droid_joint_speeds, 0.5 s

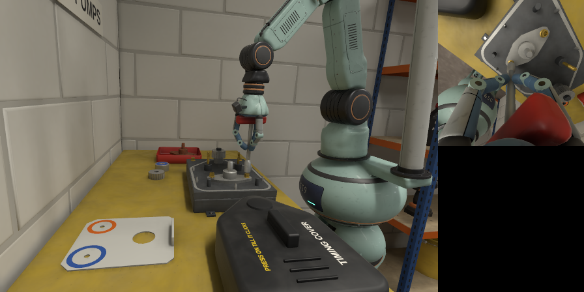R joints -10 3 130 -2 40 86, 326 60 1016, 0 0 -100, 28 -96 0, 6, tips 0 -11 146, 10 5 145, -10 5 145. Torso joints 296. Base. Camera 547 748 1161, -18 -96 -21, -98 17 5

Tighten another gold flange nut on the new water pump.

[-0.01, -0.19, -0.14, 0.01, 0.32, -1.45, 0.98, 0.000, 0.000, 0.000, 0.000, 0.000, 0.000, 0.000, 0.000, 0.000, 0.000, 0.000, 0.000, 0.000]
